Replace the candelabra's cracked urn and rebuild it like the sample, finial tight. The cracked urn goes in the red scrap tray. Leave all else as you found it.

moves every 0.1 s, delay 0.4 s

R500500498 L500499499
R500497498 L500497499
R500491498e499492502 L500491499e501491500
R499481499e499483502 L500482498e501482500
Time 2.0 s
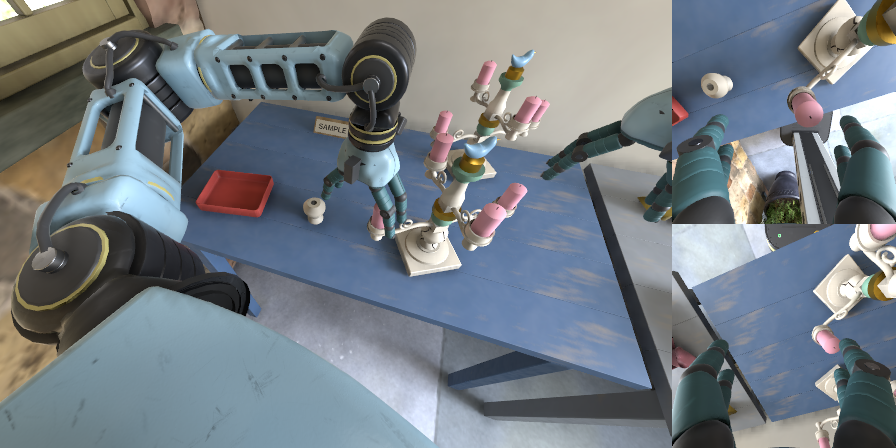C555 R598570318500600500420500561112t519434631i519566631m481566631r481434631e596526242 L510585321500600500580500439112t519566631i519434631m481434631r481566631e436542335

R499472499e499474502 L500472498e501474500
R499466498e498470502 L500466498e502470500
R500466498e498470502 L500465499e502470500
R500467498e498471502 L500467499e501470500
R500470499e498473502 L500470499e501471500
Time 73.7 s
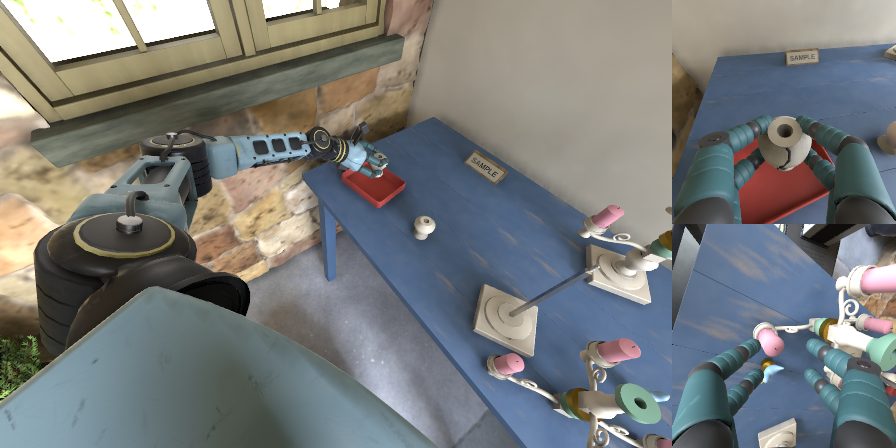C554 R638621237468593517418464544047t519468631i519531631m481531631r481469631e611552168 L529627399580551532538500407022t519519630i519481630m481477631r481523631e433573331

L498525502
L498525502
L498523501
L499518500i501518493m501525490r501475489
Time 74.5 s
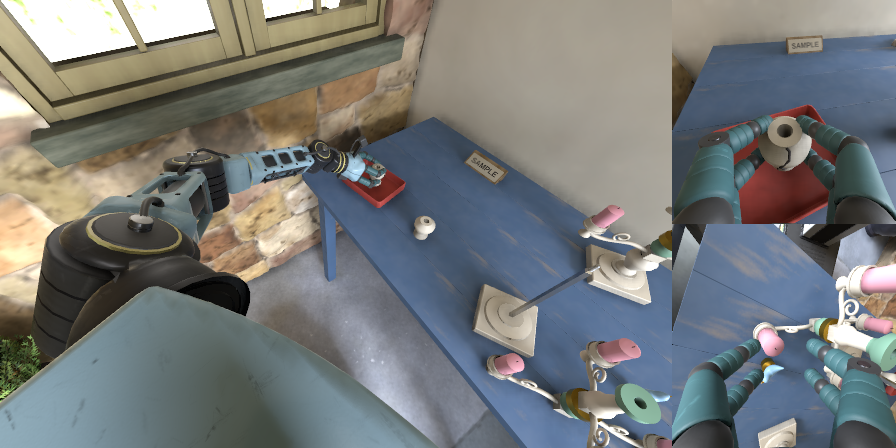C554 R638621237468593517418464544047t519468631i519531631m481531631r481469631e611552168 L529638400580551532537500407022t519519630i519481630m481477631r481523631e439581329

Lt500504500i500496500m500496500r500504500
L499500499t500511500i500488500m500490500r500510499
L498499499t499523500i500476500m500480499r500519499
L494494498t499518501i500475500m500484500r500514500
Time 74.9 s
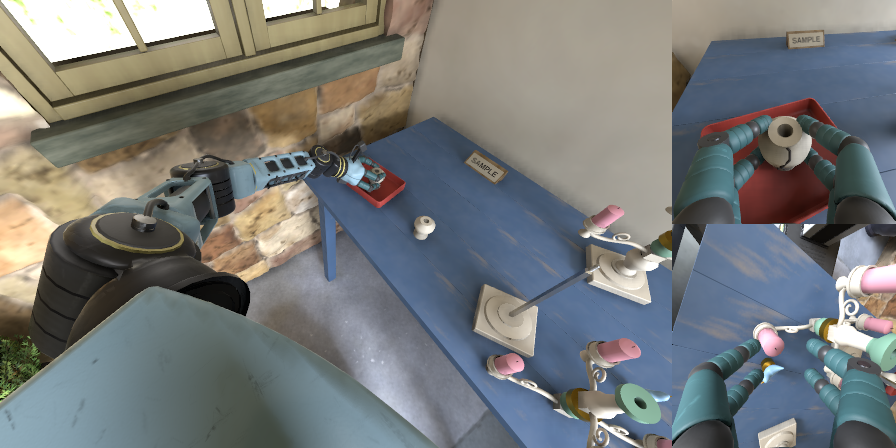C554 R638621237468593517418464544047t519468631i519531631m481531631r481469631e611552168 L529643400580551532538500407023t519520630i519480630m481477631r481524631e440584328

L489486496t500510501i500487500m500491500r500508500
L483478493i500498500m500498500
L477470490500501500500
L474467489
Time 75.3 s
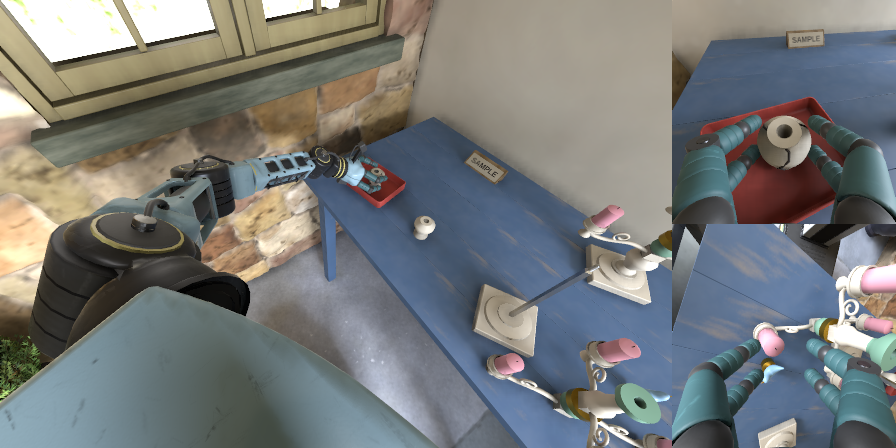C554 R638621237468593517418464544047t519468631i519531631m481531631r481469631e611552168 L529643400580551532538500407056t519537630i519464631m481463631r481538631e440584328

L474467490
L479472491
L485479493
L491486496
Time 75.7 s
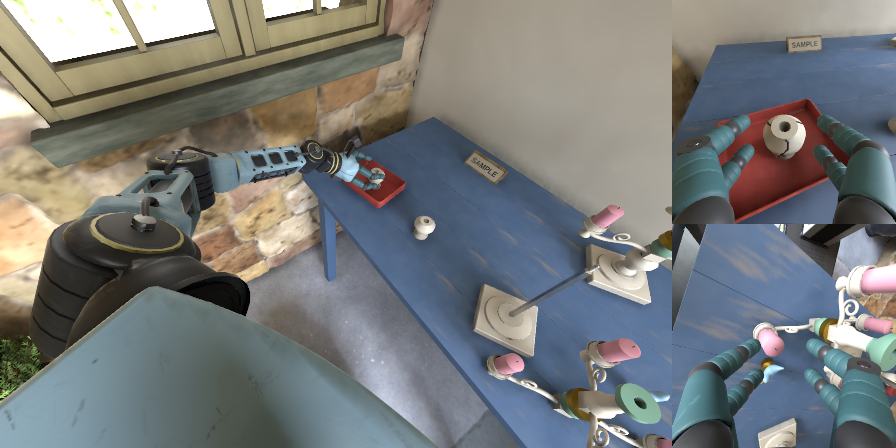C554 R638621237468593517418463544047t519468631i519531631m481531631r481469631e611552168 L524636398579551532538500407069t519542631i519457631m481458631r481542631e433579328

L495492498
hold
hold
hold
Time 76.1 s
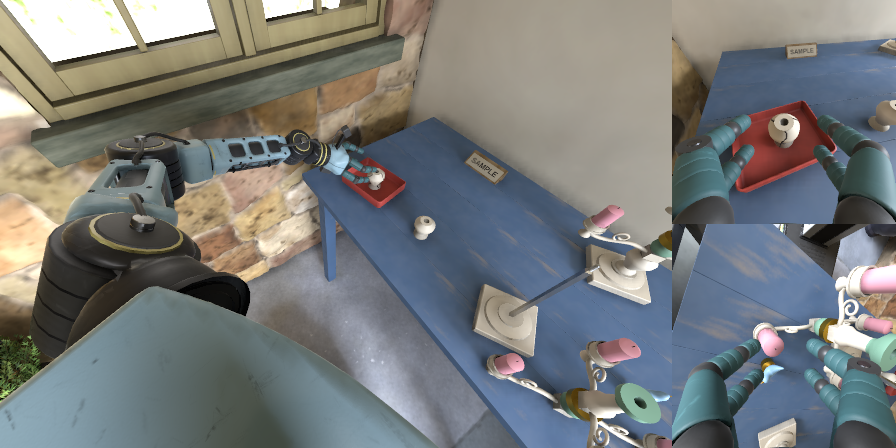C554 R638621237468593517418464544047t519468631i519531631m481531631r481469631e611552168 L518628396579551532537500407068t519542631i519458631m481458631r481542631e423572327

L500501494500501499500t500501500i500499500m500498500r500502500
L503502487501503499500
L508504473501507498500
L513506460501511497500
L520509447501514497500
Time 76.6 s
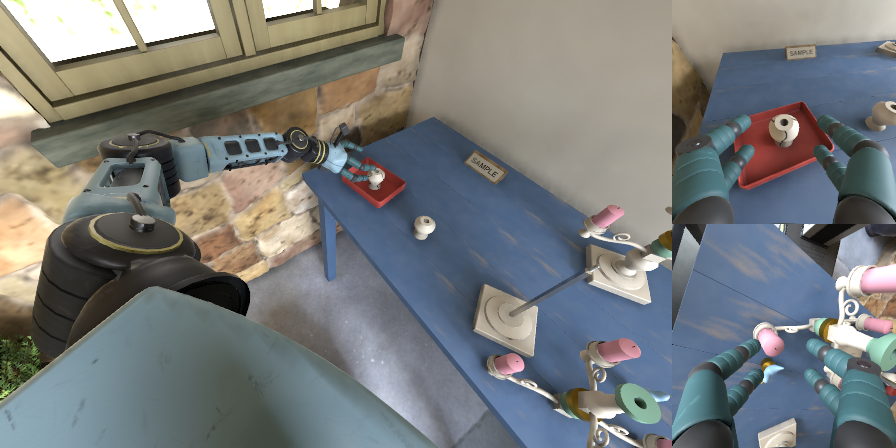C554 R638621237468593517418464544047t519468631i519531631m481531631r481469631e611552168 L516626395580551532537500407068t519542631i519458631m481458631r481542631e422571326

L526511439501516496500
L533513435501516496500e503521492
L537514437500515495500e509527492
L537514443500513496500e513529492
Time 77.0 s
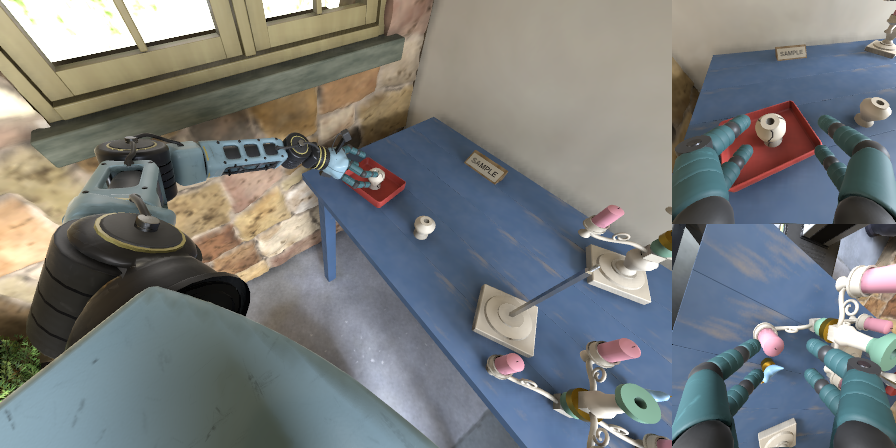C554 R638621237468593517418464544047t519468631i519531631m481531631r481469631e611552168 L519627388582550527531500405069t519543631i519457631m481457631r481543631e420572325

L534512452500511496500
L526509464500508497500
L518506475500505498500
L510503486
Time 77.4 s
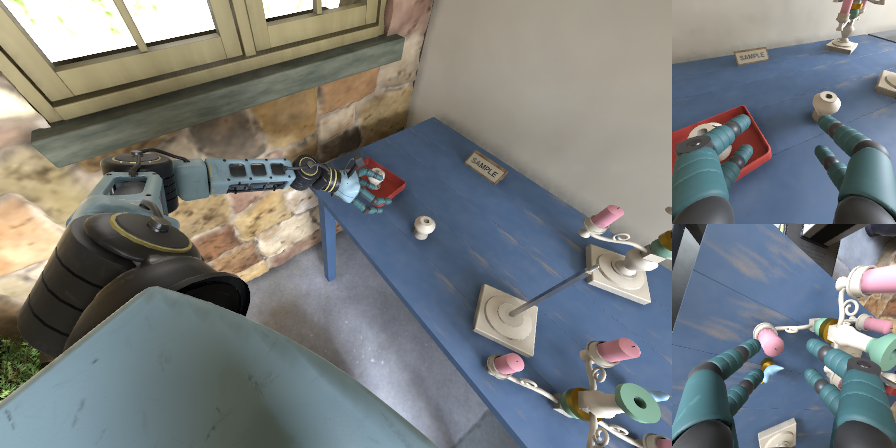C554 R638621237468593517418464544047t519468631i519531631m481531631r481469631e611552168 L529631368588546513514501401070t519543631i519457631m481457631r481543631e421577323

hold
hold
hold
hold
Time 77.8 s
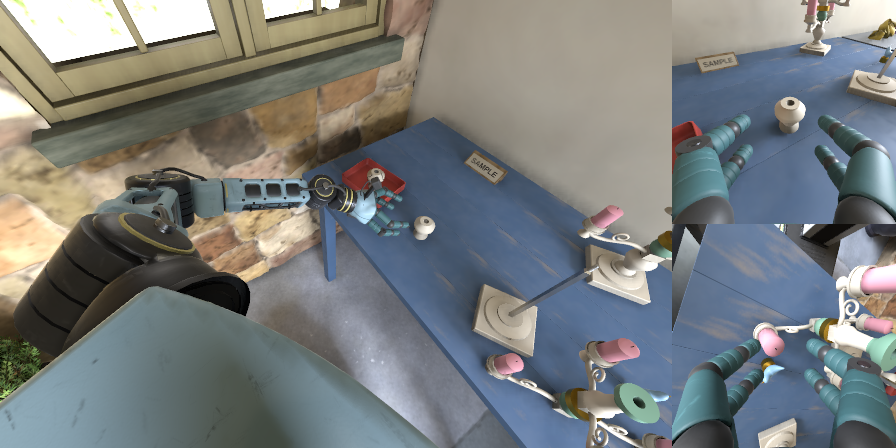C554 R638622237468593517418464544047t519468631i519531631m481531631r481469631e611552168 L538635355590543504505500400070t519543631i519457631m481457631r481543631e425584321

L502501500
L507503500
L515507500
L522510501
L527513501
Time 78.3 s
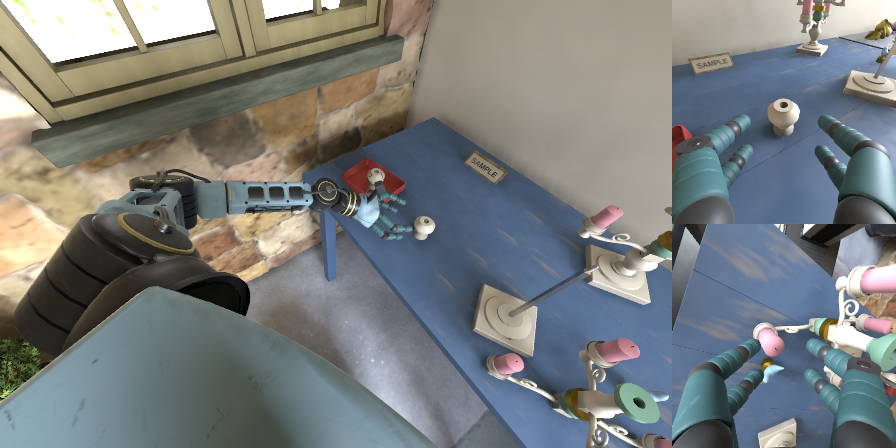C554 R638622237468593517418464544047t519468631i519531631m481531631r481469631e611552168 L540636353590543503503500400070t519543631i519457631m481457631r481543631e425585321

L530515501500500500500
L530514500
L527513499t500495500i500505500m500506500r500495500
L520509500
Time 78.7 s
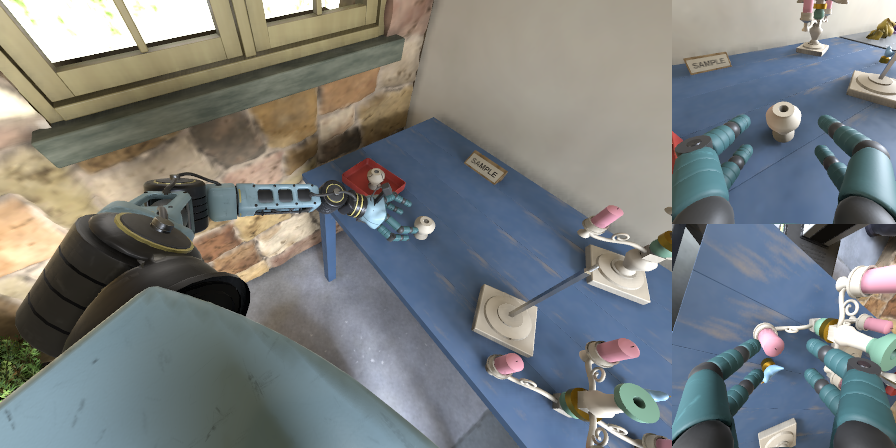C554 R638621237468593517418464544047t519468631i519531631m481531631r481469631e611552168 L546638353590542503503500400070t519543631i519457631m481457631r481543631e429587322

L513506500t500495500i500505500r500495500
Lt500495500i500505500m500505500r500495500
Lt500495500i500505500m500505500r500495500
Lt500495500i500505500m500505500r500495500
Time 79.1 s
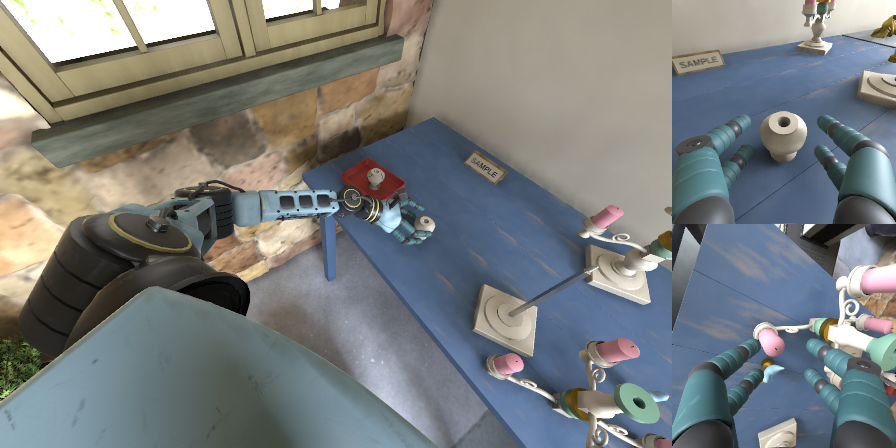C554 R638622237468593517418464544047t519468631i519531631m481531631r481469631e611552168 L556643353591542502503500400065t519541631i519459631m481459631r481542631e439592322

Lt500495500i500505500m500505500r500495500
Lt500495500i500505500m500505500r500495500
Lt500495500i500505500m500505500r500495500
Lt500495500i500505500m500505500r500495500
